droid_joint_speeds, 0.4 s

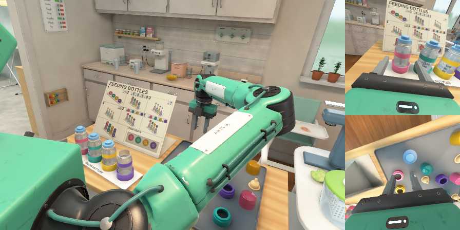R joints 114 42 -119 74 -69 83 -130, 699 -355 158, 0 1 -100, -41 -91 0, 40. L joints 38 63 -70 131 147 41 92, 556 187 72, 91 -40 -10, -41 -91 -1, 76. Torso joints 617. Base. Camera -109 -344 585, 90 13 -42, 17 -98 6

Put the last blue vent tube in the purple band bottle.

[-0.12, 0.02, 0.02, -0.27, -0.03, 0.00, -0.26, 0.64, 0.00, 0.00, 0.00, 0.00, 0.00, 0.00, 0.00, 0.31, 0.000, 0.000, 0.000, 0.000]
